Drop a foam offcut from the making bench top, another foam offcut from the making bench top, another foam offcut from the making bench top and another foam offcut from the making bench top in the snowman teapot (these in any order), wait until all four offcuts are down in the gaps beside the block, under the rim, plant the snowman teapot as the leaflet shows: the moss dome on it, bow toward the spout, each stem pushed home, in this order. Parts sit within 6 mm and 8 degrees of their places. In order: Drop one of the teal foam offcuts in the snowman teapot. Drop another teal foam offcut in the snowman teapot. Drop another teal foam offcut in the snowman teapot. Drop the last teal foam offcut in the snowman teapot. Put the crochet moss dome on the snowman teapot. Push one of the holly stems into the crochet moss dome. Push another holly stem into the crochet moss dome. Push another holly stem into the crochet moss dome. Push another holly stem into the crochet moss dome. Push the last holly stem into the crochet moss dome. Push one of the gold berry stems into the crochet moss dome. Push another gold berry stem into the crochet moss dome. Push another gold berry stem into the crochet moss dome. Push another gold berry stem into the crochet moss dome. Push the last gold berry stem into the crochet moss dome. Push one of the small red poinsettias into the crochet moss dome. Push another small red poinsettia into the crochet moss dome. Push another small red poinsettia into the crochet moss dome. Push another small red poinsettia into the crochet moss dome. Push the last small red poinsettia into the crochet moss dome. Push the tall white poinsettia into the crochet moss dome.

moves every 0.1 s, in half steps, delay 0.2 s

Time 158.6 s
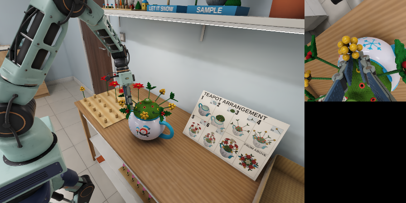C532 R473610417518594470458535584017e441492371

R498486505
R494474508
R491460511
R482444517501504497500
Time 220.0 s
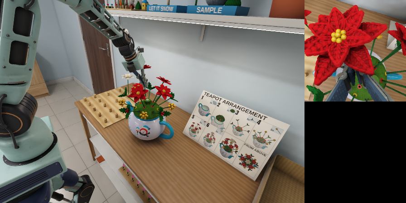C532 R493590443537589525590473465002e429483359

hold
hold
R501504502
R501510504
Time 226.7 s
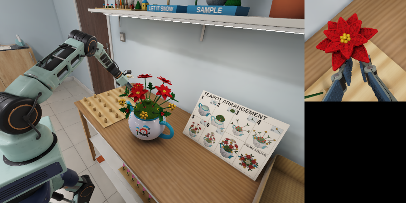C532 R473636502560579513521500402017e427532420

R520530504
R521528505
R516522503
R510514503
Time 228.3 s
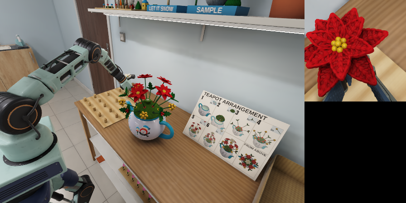C532 R479645503560579513521500402009e429540422

hold
hold
R500492500
R500476500
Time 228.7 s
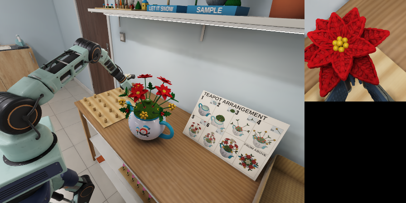C532 R479645503560579513521500402002e429540422

R500450500
R500422500
R500418500
R499434498
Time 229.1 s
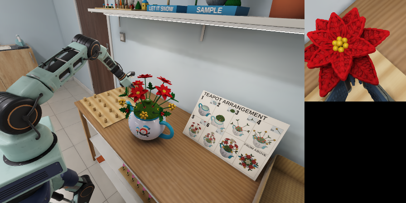C532 R479637503560579513522500402002e429536421

R500460500e506480487
R501482502
hold
hold
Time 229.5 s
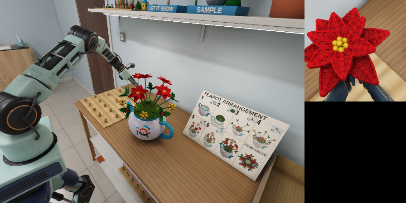C532 R479624503560579513521500402002e429528417

hold
R495486491494492502500
R490472482488480502500
R483448468478468503500
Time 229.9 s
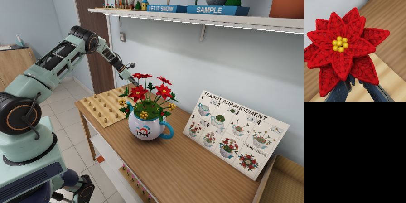C532 R479624503560579513522499402002e430528417

R474430456468454507500
R469412441461442509500
R466400427455430511500
R468400420456426513500
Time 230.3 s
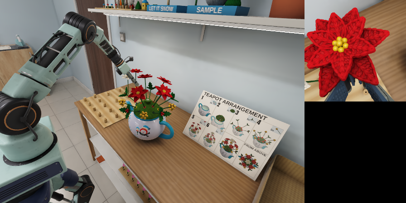C532 R474612495553583515550483415002e432516409

R471406415458424512500e527436406
R477414409460422514500e526446404
R483422402463422515500
R491438401468422517500
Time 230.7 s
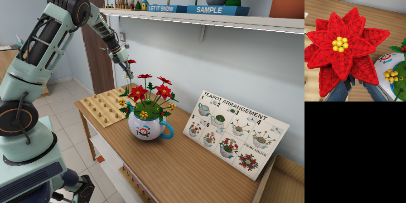C532 R467591478538592513588469463002e436499389

R498450401470418519500
R508468400473416520500
R515486402477416520500e538500426
R522506412484418522500e553516433
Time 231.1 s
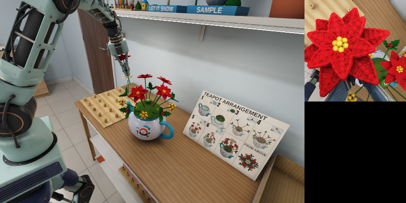C532 R466578456520598509594479527002e439489368

R529522418489418523500e564528440
R534536427493420523500e574542445
R535544437500424523500
R532544451503436520500
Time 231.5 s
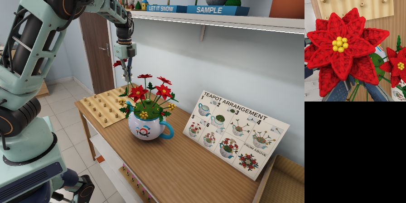C532 R471580437499600504561497579002e449491352

R527540463505446515500
R519528476506462511500
R510518486503478508500
R504510494501490502500
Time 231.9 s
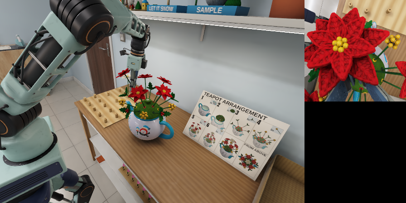C532 R477589427483599503520501598002e463503343

hold
hold
R497504499
R497508499
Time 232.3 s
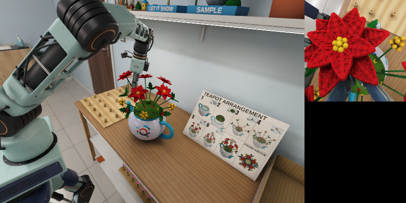C532 R478591426481598502513500599002e466506341

R502512499
R506512500
R504510501
R502506499
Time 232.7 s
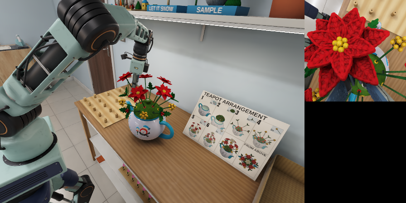C532 R478593426481598502513500599002e466506341

hold
R502504499
hold
R504506501
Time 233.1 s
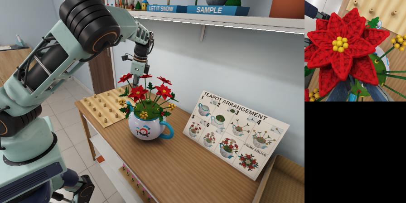C532 R479594425481598503513500599002e467507342

R506510500
R508516499
R510520499
R512522498
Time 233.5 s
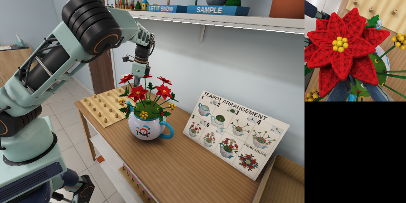C532 R480596425481598502513500599002e468508342

R509518497
R505510496
hold
R501502497
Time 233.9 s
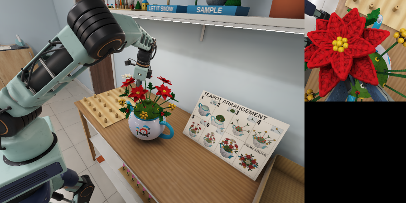C532 R482600425481598503513500599002e469510342

hold
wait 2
R499500498498500501511
hold
R500500500500500500500
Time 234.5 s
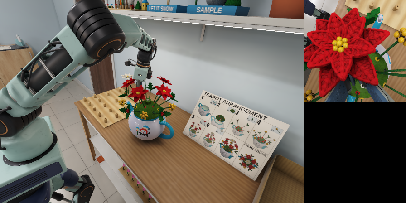C532 R482601425481598503513500599002e470510342

hold
hold
R501492502
R503482501
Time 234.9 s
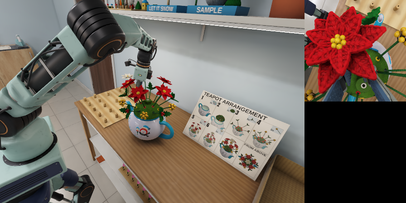C532 R482601424481598502513500599017e470510342

R506468498e496494495
R508452499e494492494
R515434499499500498500
R521420499501502496500
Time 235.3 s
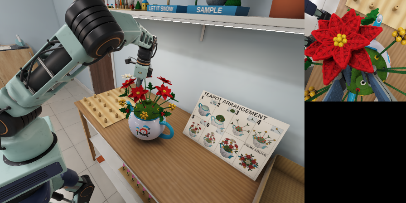C532 R482597424481598502513500599017e469509341

R525406506501508491500
R525402512502516487500
R513410531502528480500
R497428546505540477500
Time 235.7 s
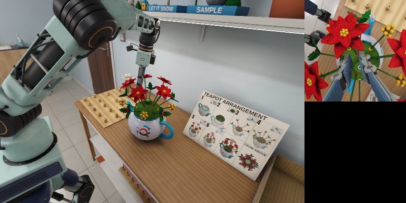C532 R487579425485599504516499599017e464503341

R472462565509552476500e441454527
R452494576511562477500e440458534
R438526583515564482500
R428550586518564485500
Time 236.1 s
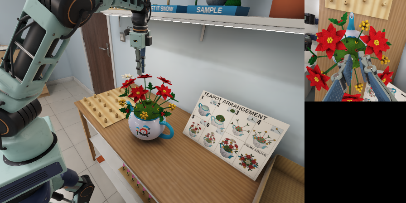C532 R486564434503600509543491590017e453493346

R428564584519562489500
R429570582523558492500
R431576583526554495500e477506567
R435578582528554497500e483516574
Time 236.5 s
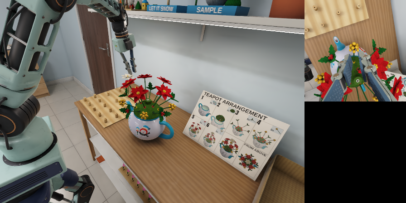C532 R472573453521597514577474558017e441488358

R442580584528552497500
R443582587531550498500
R449584590534550501500
R455582590535550503500
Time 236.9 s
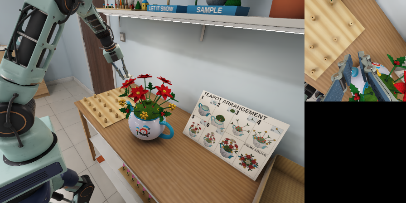C532 R459590471533592522592463516017e437491375

R464580593537548504500e471556593
R471580601542546505500e471568593
R485578605544546506500e467574588
R496572605547544507500e465580582
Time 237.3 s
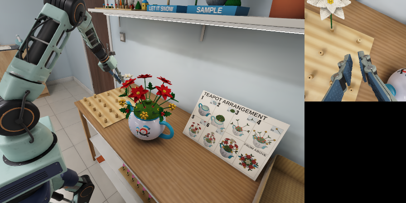C532 R449607491542585531590466472017e430501396

R506560595545536508500e470576567
R511552587541530507500e477572555
R514534565532522506500
R512522540520514504500
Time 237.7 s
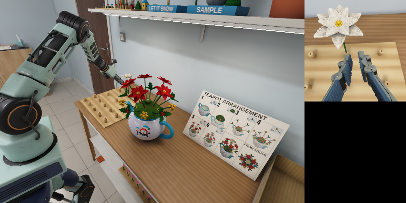C532 R447622514550576542575486436017e423518414

R509512520511506502500
hold
hold
hold
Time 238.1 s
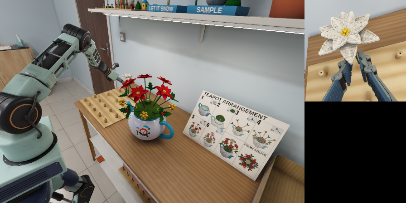C532 R450628524553570548567500426017e421527420

hold
hold
R502502499
hold
hold
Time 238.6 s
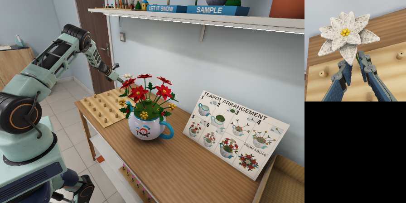C532 R450628524553570548567500426017e421527420

hold
R503504503
R506510506
R513516513
R519522517
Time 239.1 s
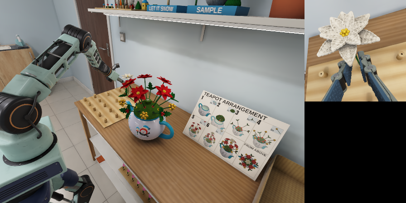C532 R450629524553570548567500426017e421528420

R520524516
R519524517
R513518514
R508512510
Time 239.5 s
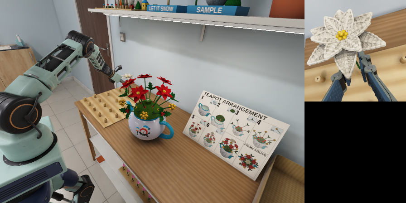C532 R454633528553570548567500426017e422533422

hold
hold
R500500500
hold
R500500500500500500483
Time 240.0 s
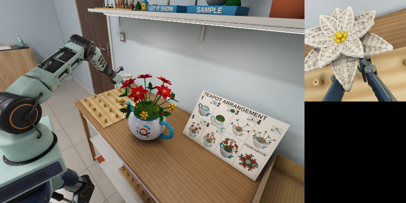C532 R456636530553570548567500426017e423537423

hold
hold
hold
hold
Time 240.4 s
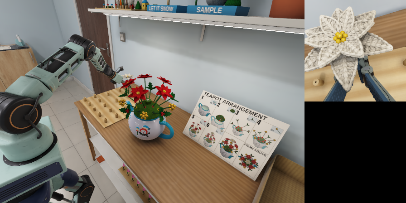C532 R456636530553570548567500426004e423537423

hold
R502498499
R502484499
R500464500
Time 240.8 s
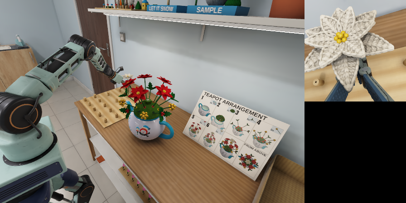C532 R456636530553570548567500426002e423537423

R500432500
R499418498
R499424498
R500444500
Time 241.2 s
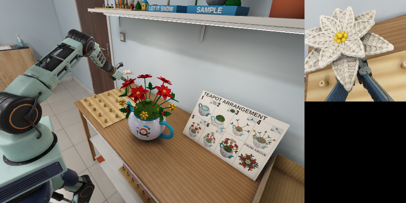C532 R456625530553569549568500426002e423532421

R501472502
Re505498496
hold
hold
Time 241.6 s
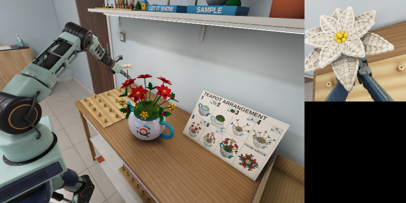C532 R456615530553570548567500426002e424525418

R504494486498502501500
R508484468492506503500
R513466445486512507500
R516450429482518510500
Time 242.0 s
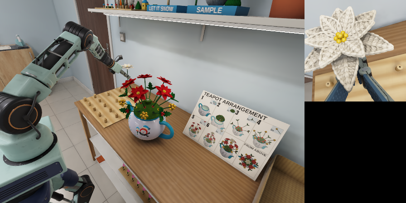C532 R456614527553571547567499425002e424525417

R514430413479526514500
R509416404476532515500
R506404407475536513500e503464472
R501396411476540510500e495472479
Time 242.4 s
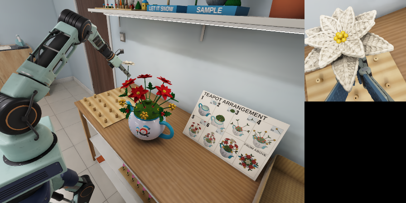C532 R459602511553580529555494416002e427515410

R500398413481544507500e485478486
R502398413484548503500e482480489
R508406406489552498500e483480489
R516418399491556493500
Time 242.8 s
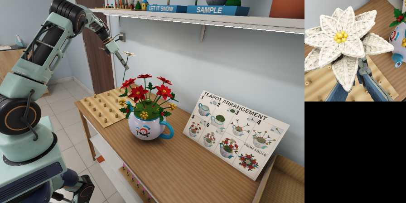C532 R460579491552586502528485405002e426507404

R530438392495556487500
R545458385499556484500
R556484386502550480500
R563504387503546478500
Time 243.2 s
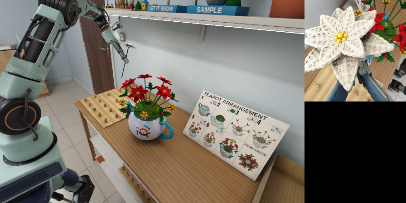C532 R464563469553582478487482403002e423500398

R561518401504536480500
R558526412506530481500e510480463
R551528427507524483500e510484469
R546528437506518485500e507488477
